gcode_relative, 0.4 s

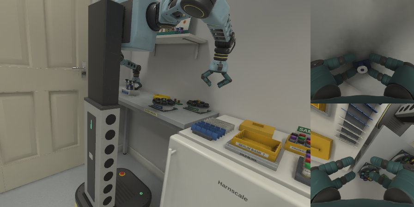R 271 -421 1049, 15 9 -99, -50 87 0, 30, tips 18 -23 109, 19 23 109, -19 22 109, -19 -23 109. L 488 495 851, 4 4 -100, -76 65 0, 23, tips 19 20 109, 19 -20 109, -19 -20 109, -19 20 109. Base. Camera -475 -759 1130, 69 68 -25, 71 -69 11

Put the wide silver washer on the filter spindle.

T1 G91 G1 X0.0 Y0.0 Z0.0 A0.0 B0.0 C0.0 S30.3
T2 G91 G1 X0.0 Y0.0 Z0.0 A0.0 B0.0 C0.0 S11.1
T2 M100 (thumb) 0.0 -7.3 0.0
T2 M100 (index) 0.0 6.9 -0.3
T2 M100 (middle) 0.0 5.4 -0.6
T2 M100 (ring) 0.0 -4.8 -0.4
